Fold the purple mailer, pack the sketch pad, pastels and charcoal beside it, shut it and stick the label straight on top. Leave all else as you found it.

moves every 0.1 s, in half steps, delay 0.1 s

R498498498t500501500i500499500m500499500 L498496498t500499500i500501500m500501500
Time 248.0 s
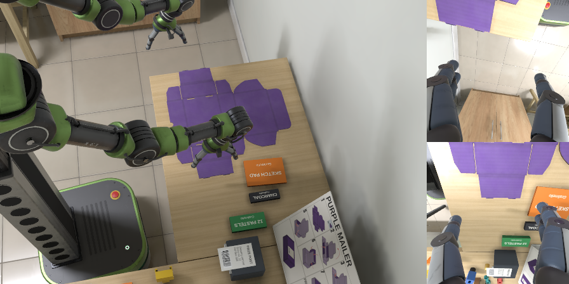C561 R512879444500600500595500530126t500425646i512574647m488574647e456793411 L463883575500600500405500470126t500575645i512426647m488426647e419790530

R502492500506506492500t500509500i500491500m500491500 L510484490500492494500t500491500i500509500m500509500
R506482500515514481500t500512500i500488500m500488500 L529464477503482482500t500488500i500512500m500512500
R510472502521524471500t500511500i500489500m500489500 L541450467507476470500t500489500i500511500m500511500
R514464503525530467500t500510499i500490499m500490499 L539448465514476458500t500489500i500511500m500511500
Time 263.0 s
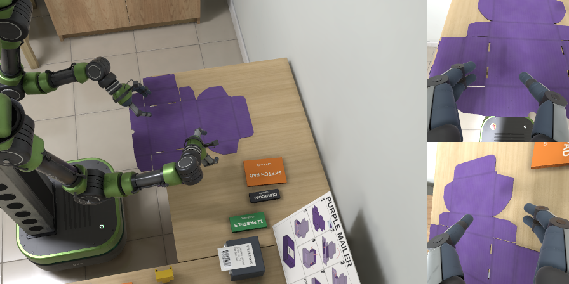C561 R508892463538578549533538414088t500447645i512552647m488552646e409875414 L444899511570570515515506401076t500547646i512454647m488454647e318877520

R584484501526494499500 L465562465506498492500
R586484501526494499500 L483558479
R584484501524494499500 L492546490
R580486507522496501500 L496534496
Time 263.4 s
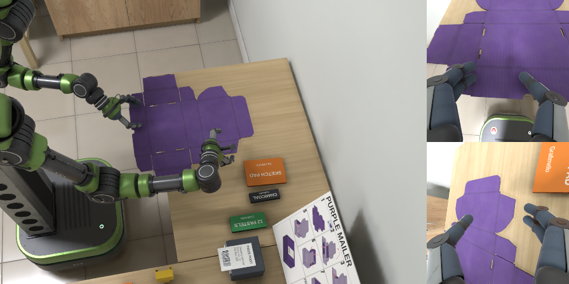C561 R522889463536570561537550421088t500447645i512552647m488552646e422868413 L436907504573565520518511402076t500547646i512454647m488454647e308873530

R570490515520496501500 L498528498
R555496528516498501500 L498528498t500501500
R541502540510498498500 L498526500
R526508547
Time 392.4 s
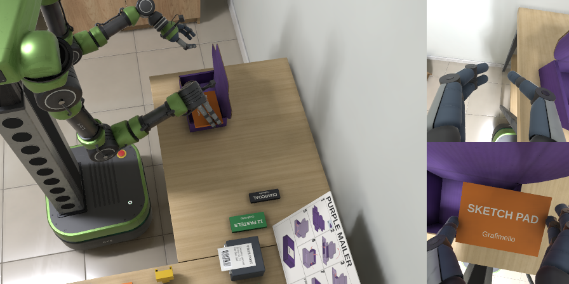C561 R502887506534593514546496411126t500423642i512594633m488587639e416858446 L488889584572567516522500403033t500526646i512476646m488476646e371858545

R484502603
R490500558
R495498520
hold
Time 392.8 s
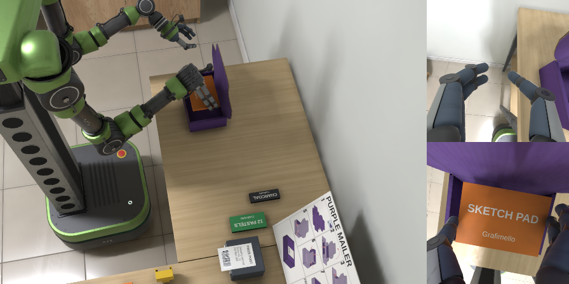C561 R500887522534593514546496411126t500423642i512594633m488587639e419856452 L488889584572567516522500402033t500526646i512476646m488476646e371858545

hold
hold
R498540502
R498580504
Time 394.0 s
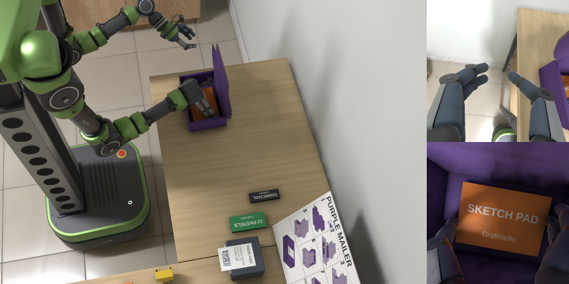C561 R501910523534593515546498411126t500423642i512594633m488587639e418857451 L488889584572567516522500402033t500526646i512476646m488476646e371858545

hold
Rt500504502i500499500m500495503
Rt500499500i500501500m500500501
Rt500498500i500502499m500501499
Rt500497500i500505498m500502498
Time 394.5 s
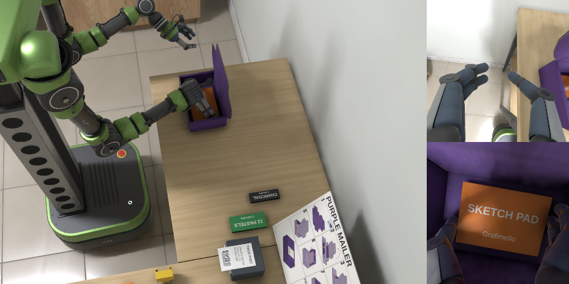C561 R501910523534593516546498411126t500422642i512594633m488589639e418857451 L488889584572567516522500402033t500526646i512476646m488476646e371858545

R498502500t500497500i500505497m500503497
Rt500491495i500506496m500507494
Rt500481486m500509493
Rt500481486m500505497
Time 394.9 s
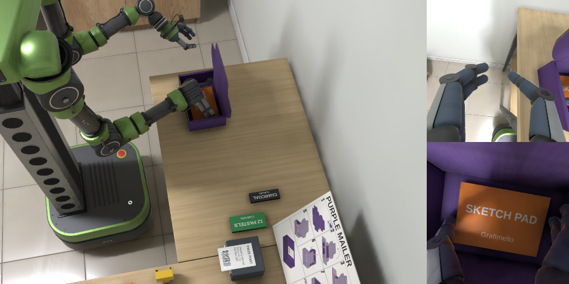C561 R501911523534593515546498411126t500415640i512601630m488593635e418857451 L488889584572567516522500402033t500526646i512476646m488476646e371858545

Rt500488490m500499500
Rt500500499
Rt500502501i500495503
hold
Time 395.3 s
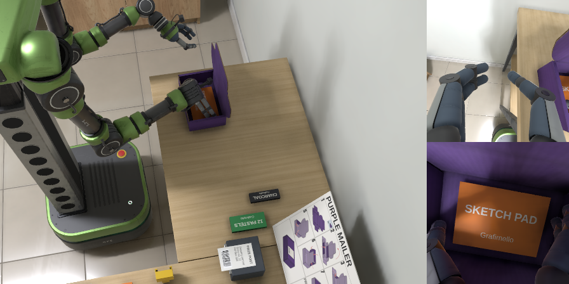C561 R501911523534593515546497412126t500406632i512602629m488593634e418857451 L488889584572567516522500402033t500526646i512476646m488476646e371858545

Ri500494503
Rt500501500i500500501m500500501
Rt500499500i500497502m500501500
Rt500499500
R498482498
R496454498i500499500
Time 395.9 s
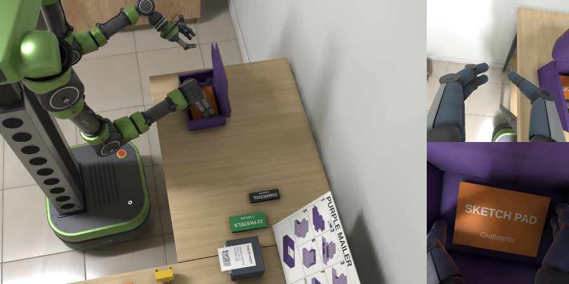C561 R501911523534593515546497412126t500406633i512594634m488594634e418857451 L488889584572567516522500402033t500526646i512476646m488476646e371858545

R496426498
R496412498
R496406498
R496404500
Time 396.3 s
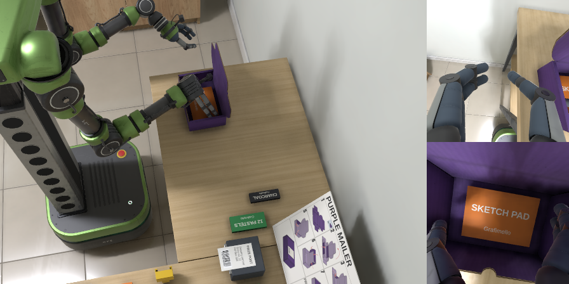C561 R500902523534593515547497412126t500405633i512593634m488594634e418857451 L488889584572567516522500402033t500526646i512476646m488476646e371858545

R496420500
R496448500
hold
hold
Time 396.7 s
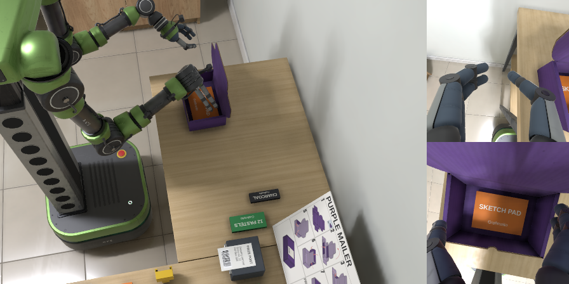C561 R500889523534593515547497412126t500405633i512593634m488594634e419857452 L488889584572567516522500402033t500526646i512476646m488476646e371858545

hold
hold
R510498452t500502502i500496503m500497502
R517498407t500510507i500488508m500489507
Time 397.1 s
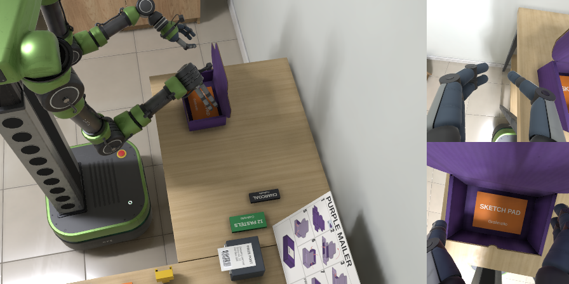C561 R500888523534593515546497412126t500405633i512593634m488594634e419856452 L488889584572567516522500402033t500526646i512476646m488476646e371858545

R525498367
R527500355t500510506i500487508m500489507
R529500351t500513508i500488507m500488508
R529500353t500512506i500489505m500489506
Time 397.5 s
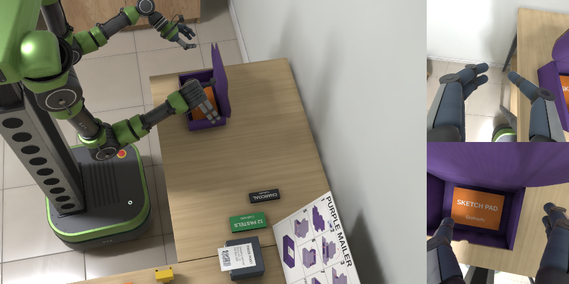C561 R504888503534593515547497412126t500416640i512580643m488582642e416857447 L488889584572567516522500402033t500526646i512476646m488476646e371858545

R529498353t500511504i500490503m500488504
R529498353t500511501i500489501m500486501
R527500353t500513500i500487500m500488500
R527500353t500512500i500488500m500489500
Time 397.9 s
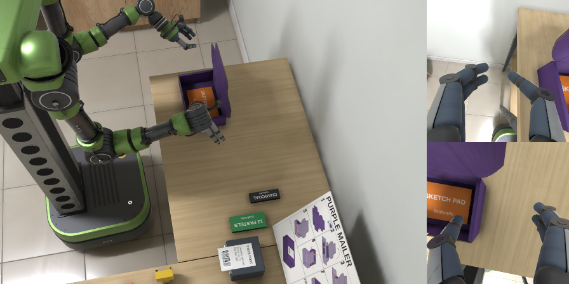C561 R509888480534593515547497412118t500431645i512566647m488566647e415858443 L488889584572567516522500402033t500526646i512476646m488476646e371858545

R527500353498502500500t500512500i500489500m500488500
R529498353498504498500t500512500i500488500m500488500
R529498353500508494500t500512500i500489500m500488500
R527500353500512488500t500503500i500498500m500499500
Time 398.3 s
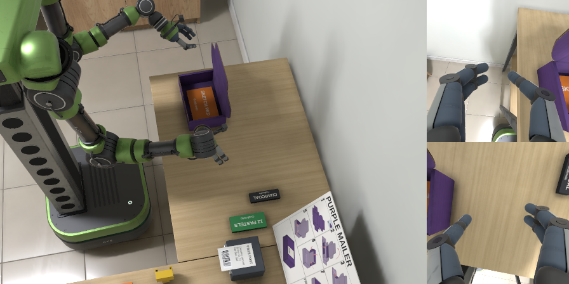C561 R514888456535592515546497411089t500446645i512552647m488552647e418857440 L488889584572567516522500402033t500526646i512476646m488476646e371858545

R527500353499514486500t500507500i500495500m500495500
R527500353497514484500t500502500i500499500m500499500
R527498355495514484500t500506500i500495500m500495500
R527498355495514486500t500501500i500499500m500498500
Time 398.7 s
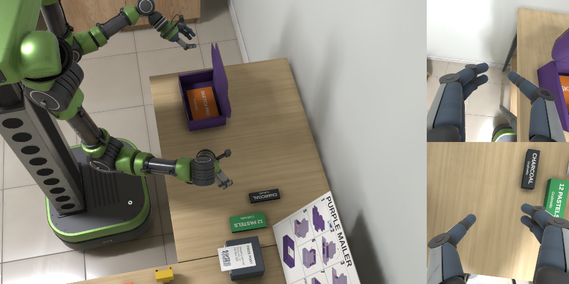C561 R519888432543590513539494408078t500452645i512547647m488548647e421857435 L488889584572567516522500402033t500526646i512476646m488476646e371858545

R531498355494514488500t500505500i500497500m500497500
R537500359494516494500t500499500i500500499m500499500
R559498376496526500500i500501500
R574496401500534506500i500501500m500501500
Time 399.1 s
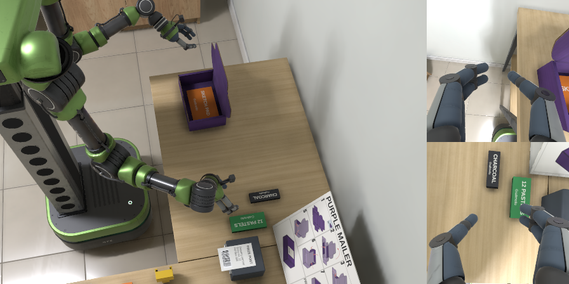C561 R524888409549587507531490406073t500455645i512545646m488545647e426855429 L488889584572567516522500402033t500526646i512476646m488476646e371858545

R562496436502530506500
R537496469
hold
hold
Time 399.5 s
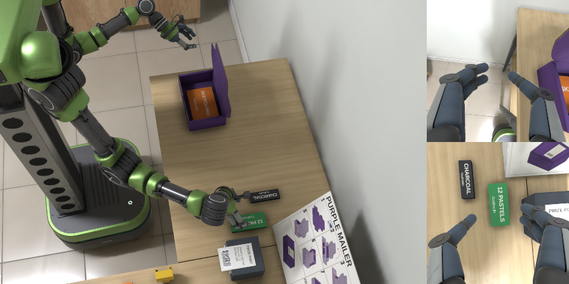C561 R534888398546589501518491402076t500453645i512546647m488546647e436851422 L488889584572567516522500402033t500526646i512476646m488476646e371858545

hold
hold
hold
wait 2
R498498502
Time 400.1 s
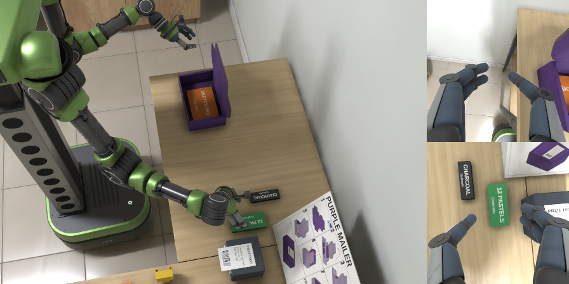C561 R534888398547588500517491402076t500453645i512546647m488546647e436851422 L488889584572567516522500402033t500526646i512476646m488476646e371858545

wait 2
R510530500
R522562499
R530584497
R532586495
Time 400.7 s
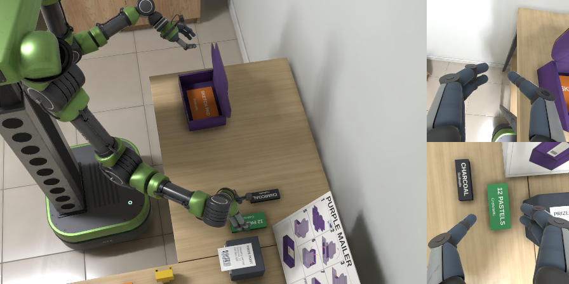C561 R536893399547588500517491402076t500453645i512546647m488546647e437850422 L488889584572567516522500402033t500526646i512476646m488476646e371858545

R526570497
R520556499
R516544501
R514536501
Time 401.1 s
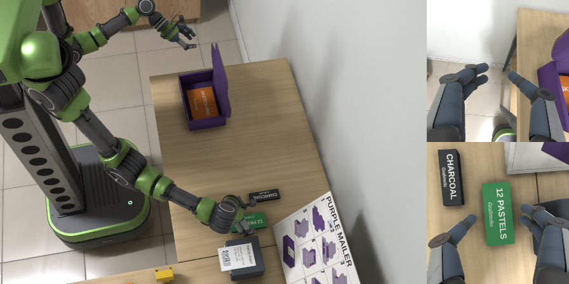C561 R541905398547588500517491402076t500453645i512546647m488546647e441848421 L488889584572567516522500402033t500526646i512476646m488476646e371858545

R510526500
hold
hold
hold
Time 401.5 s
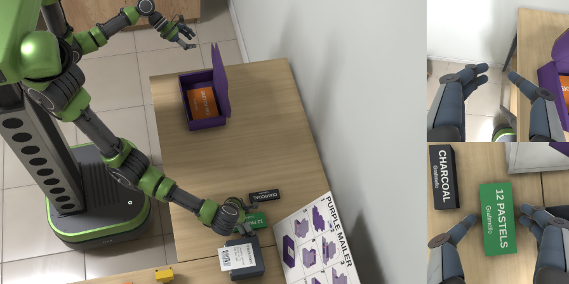C561 R542909398547588501517492402076t500453645i512546647m488546647e443847420 L488889584572567516522500402033t500526646i512476646m488476646e371858545

hold
Rm500492500
R498502502t500502500m500496501
Rt500510500m500496501
Rm500497501
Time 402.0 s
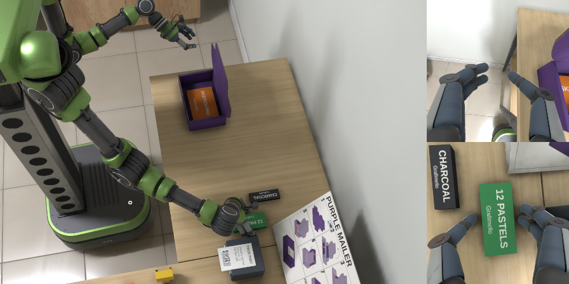C561 R542909398547588501517492402074t500453645i512546647m488542647e443847420 L488889584572567516522500402033t500526646i512476646m488476646e371858545

Rt500509500m500496501
Rt500506500m500495501
Rt500506500m500495501
Rt500506500m500495501
